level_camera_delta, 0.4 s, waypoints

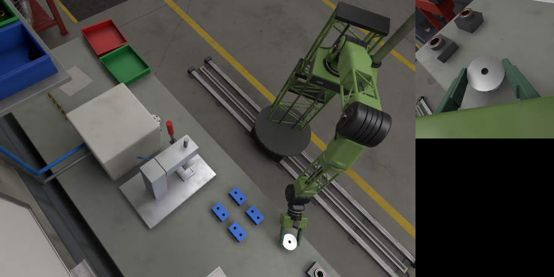R 536 1311 103, -5 57 -82, -100 0 5, 69. Base. Camera 1354, 10 90 43, 99 -11 0

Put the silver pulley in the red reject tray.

R470417596499495499491 B499500499
